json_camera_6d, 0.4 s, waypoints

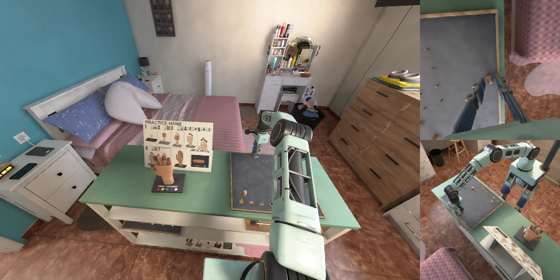R 301 86 953, 0 77 64, -11 -64 76, 30. Base. Camera 1543, 0 -76 -65
{"arm": {"position": [0.301, 0.086, 0.953], "rotation": [-0.994, 0.070, -0.085, -0.110, -0.640, 0.761], "gripper": 0.030}, "base": [0.000, 0.000, 0.000]}

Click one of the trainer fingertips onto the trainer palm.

{"arm": {"position": [0.301, 0.096, 0.962], "rotation": [-0.994, 0.071, -0.083, -0.110, -0.643, 0.758], "gripper": 0.000}, "base": [0.000, 0.000, 0.000]}
